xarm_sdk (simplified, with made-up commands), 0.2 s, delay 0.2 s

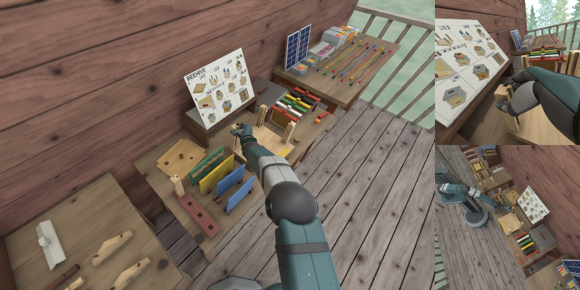R 265 806 168, -35 73 -58, 89 45 2, 23, tips 19 30 124, 25 69 125, 5 67 124. Base. Head 70 53. Camera -35 242 873, 21 57 -79, 94 -35 0
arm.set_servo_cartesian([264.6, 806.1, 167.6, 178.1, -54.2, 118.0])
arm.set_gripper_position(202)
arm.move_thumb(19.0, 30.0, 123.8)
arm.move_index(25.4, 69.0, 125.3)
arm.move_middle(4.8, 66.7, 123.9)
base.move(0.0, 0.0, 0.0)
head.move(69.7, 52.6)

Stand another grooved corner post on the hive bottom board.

arm.set_servo_cartesian([264.0, 805.0, 172.3, 178.9, -53.7, 117.4])
arm.set_gripper_position(310)
arm.move_thumb(18.4, 20.6, 124.1)
arm.move_index(25.2, 77.2, 125.5)
arm.move_middle(4.9, 75.1, 124.2)
